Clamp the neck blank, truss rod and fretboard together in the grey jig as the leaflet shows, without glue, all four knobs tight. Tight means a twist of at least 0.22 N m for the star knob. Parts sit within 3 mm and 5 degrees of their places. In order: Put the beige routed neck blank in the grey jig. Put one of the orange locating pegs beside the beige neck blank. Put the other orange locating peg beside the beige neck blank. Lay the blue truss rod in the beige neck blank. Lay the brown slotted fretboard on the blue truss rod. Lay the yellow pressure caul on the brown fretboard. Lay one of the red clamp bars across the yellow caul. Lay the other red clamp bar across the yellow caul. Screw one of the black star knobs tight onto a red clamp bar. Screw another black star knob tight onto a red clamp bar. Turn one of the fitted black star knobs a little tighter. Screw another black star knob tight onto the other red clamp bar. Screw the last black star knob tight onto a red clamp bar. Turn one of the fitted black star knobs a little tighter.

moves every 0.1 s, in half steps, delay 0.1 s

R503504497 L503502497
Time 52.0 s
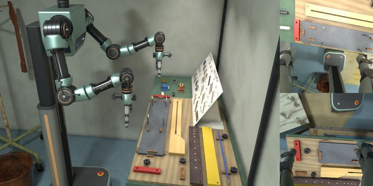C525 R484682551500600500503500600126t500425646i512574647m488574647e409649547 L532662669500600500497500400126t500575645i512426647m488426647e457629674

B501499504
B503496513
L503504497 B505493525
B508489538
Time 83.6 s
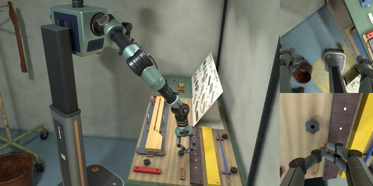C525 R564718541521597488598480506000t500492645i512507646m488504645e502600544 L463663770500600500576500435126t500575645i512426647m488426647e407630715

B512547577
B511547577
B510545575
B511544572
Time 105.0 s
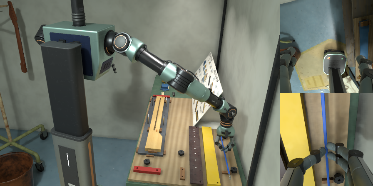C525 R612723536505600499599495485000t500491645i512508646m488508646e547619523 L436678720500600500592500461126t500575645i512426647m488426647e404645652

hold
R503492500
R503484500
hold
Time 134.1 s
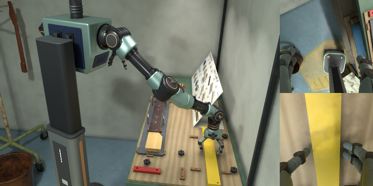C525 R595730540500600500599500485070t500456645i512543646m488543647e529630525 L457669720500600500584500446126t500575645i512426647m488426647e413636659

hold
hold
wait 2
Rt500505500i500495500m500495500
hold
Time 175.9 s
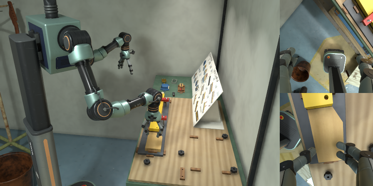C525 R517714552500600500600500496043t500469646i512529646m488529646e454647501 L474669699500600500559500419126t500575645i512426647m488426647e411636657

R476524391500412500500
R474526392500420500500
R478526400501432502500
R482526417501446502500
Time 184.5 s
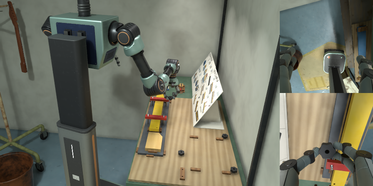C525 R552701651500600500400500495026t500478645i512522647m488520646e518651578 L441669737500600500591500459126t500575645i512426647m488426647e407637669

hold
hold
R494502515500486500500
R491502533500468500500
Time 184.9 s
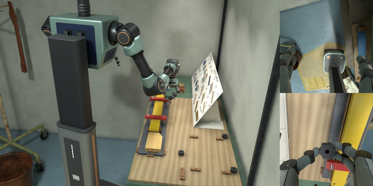C525 R552702651500600500400500491026t500478645i512522647m488520646e518651579 L441669737500600500591500459126t500575645i512426647m488426647e407637669

R486502555500444500500
R484504567500428500500
R484508572502422499500t500512496i500488496
R484512569502426499500t500514496i500487496m500491497
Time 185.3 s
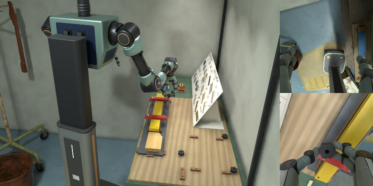C525 R549702663499600500412499453026t500478645i512522647m488520646e514652589 L441669737500600500591500459126t500575645i512426647m488426647e407637669

R486514553502442499500t500515495i500486496m500490497
R489516534502462499500t500516494i500485495m500489496
R494510515502482499500t500514495i500487496m500491497
R497504505t500511497i500489497m500493498
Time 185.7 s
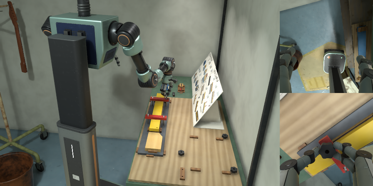C525 R547705673500600500435500424026t500478645i512522647m488520646e511650601 L441669737500600500591500459126t500575645i512426647m488426647e407637669

R497500500
hold
Rt500512496
hold
R496498498
R495498497
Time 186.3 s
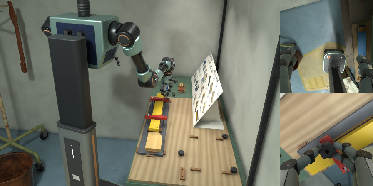C525 R547706673500600500435500424026t500478646i512522647m488520646e510650602 L441669737500600500591500459126t500575645i512426647m488426647e407637669

R495498497
hold
hold
R497510500
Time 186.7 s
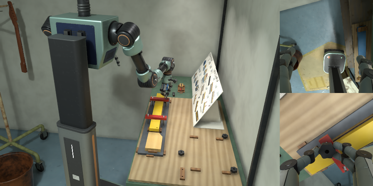C525 R547705673500600500435500424026t500478646i512522647m488520646e510650601 L441669737500600500591500459126t500575645i512426647m488426647e407637669

R497520497
R497524497
R497520497
R497512500
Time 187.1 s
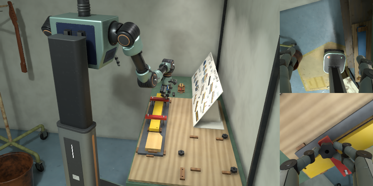C525 R547709673500600500435500424026t500478646i512522647m488520646e510650601 L441669737500600500591500459126t500575645i512426647m488426647e407637669

hold
Rt500514495i500487496m500491498
R496502498t500516494i500486495m500490497
R496502498500508500500t500514495i500488496m500492498
R497502497500546500500t500517493i500485495m500490496
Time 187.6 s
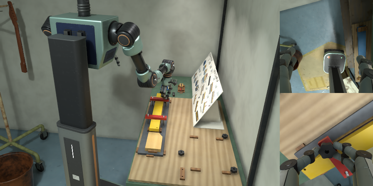C525 R547710673500600500435500424026t500478646i512522646m488520646e510650602 L441669737500600500591500459126t500575645i512426647m488426647e407637669

R497502497500590500500t500521492i500483494m500487496
R497502497500612500500t500522491i500482494m500486495
R497502497500616500500
R496502495500616500500
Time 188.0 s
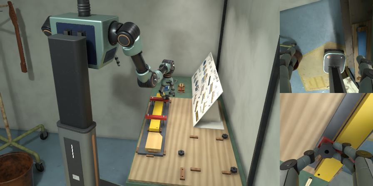C525 R547710673500600500403500478025t500478645i512521646m488519646e510650601 L441669737500600500591500459126t500575645i512426647m488426647e407637669

R496502495500616500500
R495502494500618500500
R493502495498618501500
R493502495498616501500
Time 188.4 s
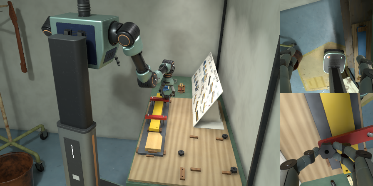C525 R548710673501600500413500550025t500478645i512521646m488519646e510650601 L442669737500600500591500459126t500575645i512426647m488426647e407637669

R492502496500618500500
R492502496500616500500
R490502498501618502500
R490502498501616502500
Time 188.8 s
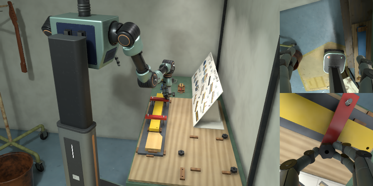C525 R548710672500600500490500599025t500478645i512521646m488519646e510650601 L442669737500600500591500459126t500575645i512426647m488426647e407637669

R489502499500618500500
R490502500500616500500
R490502500500616500500
R491502502500616500500
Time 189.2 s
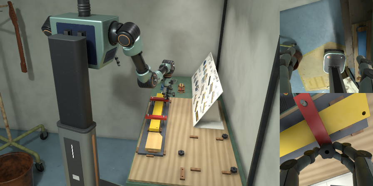C525 R547710672500600500560500580025t500478645i512522646m488520646e510650601 L442669737500600500591500459126t500575645i512426647m488426647e407637669

R491502502500616500500
R493502503501618502500
R493502503503616500500
R494500505502616499500
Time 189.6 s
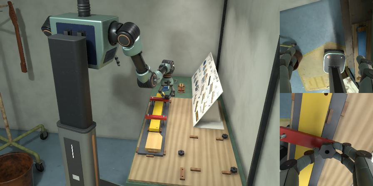C525 R547710672500600500600500507025t500478645i512522647m488520646e510650601 L441669737500600500591500459126t500575645i512426647m488426647e407637669

R495502504500616500500
R495502504500618500500
R497502503500620500500
R497502503500616500500
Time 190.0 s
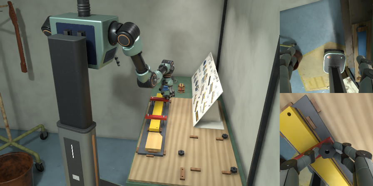C525 R546710673500600500564499423025t500479645i512522647m488520646e509650602 L441669737500600500591500459126t500575645i512426647m488426647e407637669

R498502501502616499500
R498502501502618499500
R497502500500584500500
R497502500501538502500
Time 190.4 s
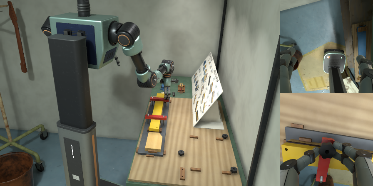C525 R547710673500600500487500401025t500479645i512522647m488520646e509650602 L441669737500600500591500459126t500575645i512426647m488426647e407637669

hold
hold
Rt500514495i500487496m500491497
R497500500500498500500t500503499i500497499m500498499
R497500497500494500500t500499500i500501500m500501500
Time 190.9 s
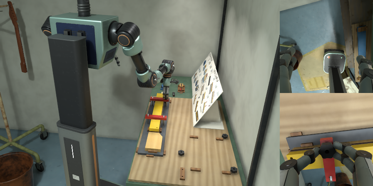C525 R547710673500600500479500402025t500478645i512522647m488520646e510650602 L441669737500600500591500459126t500575645i512426647m488426647e407637669

R497500497500482500500t500498500i500502500m500502500
R496500498500446500500t500497500i500503500m500503500
R497500500502408499500t500495500i500505500m500506500
R497500500502388499500t500495500m500506500
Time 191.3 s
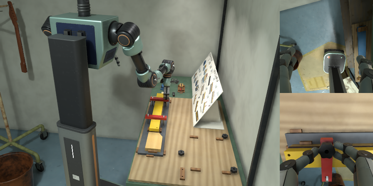C525 R546710673499600500505500400032t500475646i512525647m488523646e510650602 L441669737500600500591500459126t500575645i512426647m488426647e407637669

R497500497500384500500
R497500497500384500500
R497500497500384500500
R496500498500382500500m500501501
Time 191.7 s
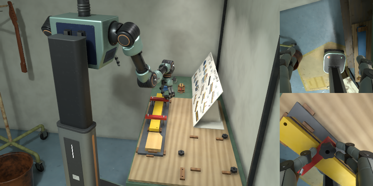C525 R546710673500600500578500437040t500470646i512529647m488528646e510650601 L441669737500600500591500459126t500575645i512426647m488426647e407637669

R496500498500384500500
R497500497502384499500
R497500497502384499500
R497500497500382500500
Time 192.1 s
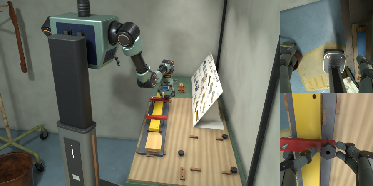C525 R546710673500600500600500505041t500470646i512529647m488529647e509650601 L441669737500600500591500459126t500575645i512426647m488426647e407637669

R499500498500382500500
R499500498500384500500
R497500497500386500500
R497500497500386500500
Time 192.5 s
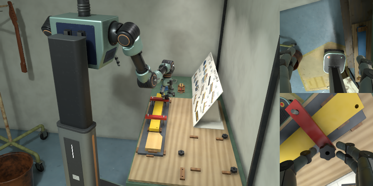C525 R547710672500600500554500584041t500470646i512529647m488529647e510650601 L441669737500600500591500459126t500575645i512426647m488426647e407637669

R499500498500384500500
R499500498500386500500
R499500498500384500500
R499500498500382500500
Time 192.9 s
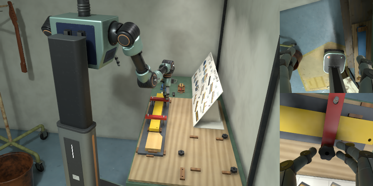C525 R547710672500600500473500596041t500470646i512529647m488529647e510650601 L441669737500600500591500459126t500575645i512426647m488426647e407637669

R498500501500384500500
R498500501502384499500
R497500500502386499500
R497500500500384500500
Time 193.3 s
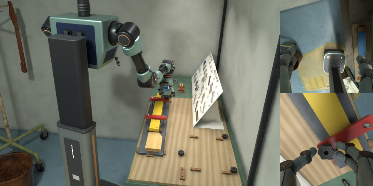C525 R547710673500600500410500544041t500470646i512529647m488529647e510650601 L441669737500600500591500459126t500575645i512426647m488426647e407637669

R497500500500384500500
R497500500500386500500
R497500500500386500500
R497500500502386499500
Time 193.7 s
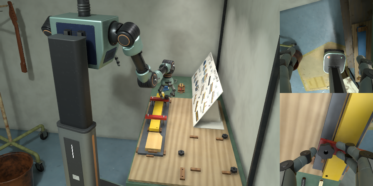C525 R547710673499600500404499472041t500470646i512529647m488529647e510650601 L441669737500600500591500459126t500575645i512426647m488426647e407637669

R497500500502416499500
R496500498499462498500
hold
R497500500500500500500
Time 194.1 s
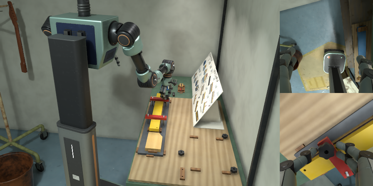C525 R547710673500600500436500424041t500470646i512529647m488529647e510650602 L441669737500600500591500459126t500575645i512426647m488426647e407637669

hold
Rt500502500i500498500m500498500
Rt500505500i500495500m500494500
Rt500505500i500495500
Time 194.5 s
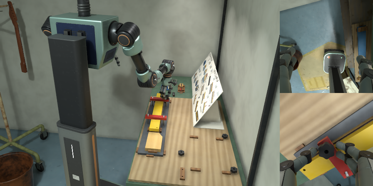C525 R547710673500600500435500424039t500471646i512528647m488528647e510650602 L441669737500600500591500459126t500575645i512426647m488426647e407637669

Rt500505500i500495500m500494500
Rt500505500i500495500m500494500
Rt500500499i500495500m500494500
Rt500502499i500499499m500498499
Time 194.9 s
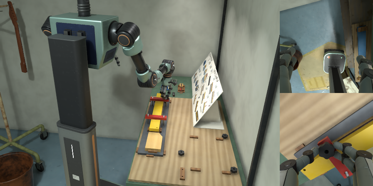C525 R547710673500600500435500424029t500475646i512522647m488521647e510650602 L441669737500600500591500459126t500575645i512426647m488426647e407637669

Rt500511497i500493498m500493498
Rt500519494i500488496m500488496
Rt500523491i500483494m500484494
R497500497500502500500m500484494
R497500497500534500500i500482494m500484494
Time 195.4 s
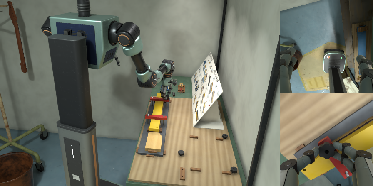C525 R547710673500600500435500424025t500478645i512521646m488519646e510650602 L441669737500600500591500459126t500575645i512426647m488426647e407637669

R497500497500580500500
R497500497500608500500i500483494
R497500497500616500500
R497500497500618500500
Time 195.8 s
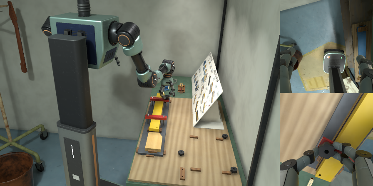C525 R547710673500600500402500481025t500478645i512521646m488519646e510650602 L442669737500600500591500459126t500575645i512426647m488426647e407637669

R497500497500620500500
R495500497500616500500
R495500497500616500500
R495500497500618500500
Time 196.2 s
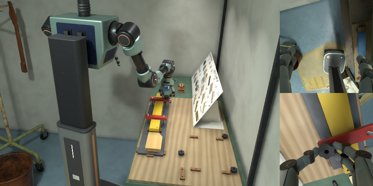C525 R548710673500600500422500563025t500478645i512521646m488519646e510650601 L442669737500600500591500459126t500575645i512426647m488426647e407637669

R495500497500616500500
R495500497500616500500
R494500499500616500500
R494500499500614500500
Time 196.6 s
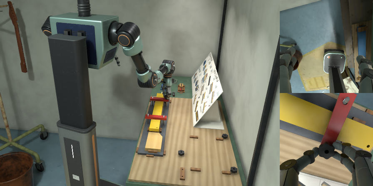C525 R548710672500600500485500599025t500478645i512521646m488519646e510650601 L442669737500600500591500459126t500575645i512426647m488426647e407637669

R494500499500616500500
R494500499500616500500
R494500499500618500500
R496500501500616500500
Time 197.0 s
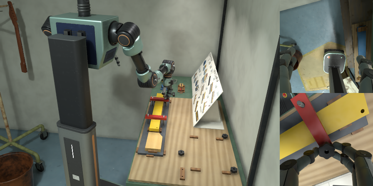C525 R547710672500600500572500570025t500478645i512521646m488519646e510650601 L441669737500600500591500459126t500575645i512426647m488426647e407637669

R496500501502618499500
R496500501502616499500
R496500501500616500500
R496500501500616500500
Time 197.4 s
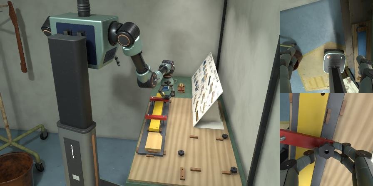C525 R547710672500600500600500502025t500478645i512521646m488519646e510650601 L441669737500600500591500459126t500575645i512426647m488426647e407637669

R498500501500616500500
R498500501502616499500
R498500501502618499500
R498500501500616500500
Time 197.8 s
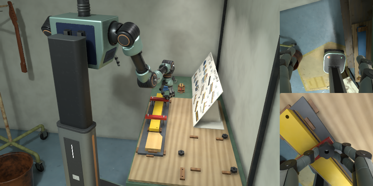C525 R547710672500600500567500426025t500478645i512521646m488519646e510650601 L441669737500600500591500459126t500575645i512426647m488426647e407637669

R498500501500616500500
R499500498500616500500
R499500498500594500500
R499500498500552500500
